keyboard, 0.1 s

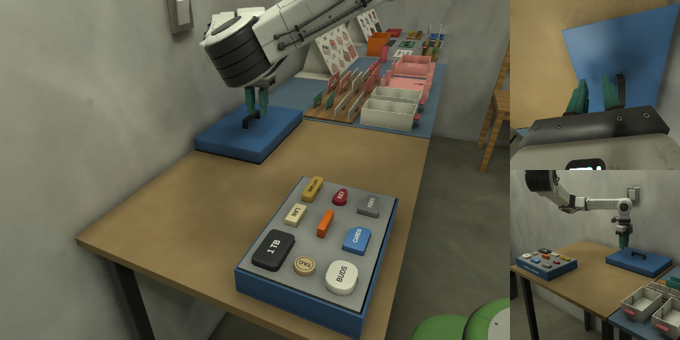R -10 371 926, 1 100 -1, -89 1 46, 28. Base. Camera 488, -2 52 85, 100 5 0

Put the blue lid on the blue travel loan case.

> a5 f5 w23
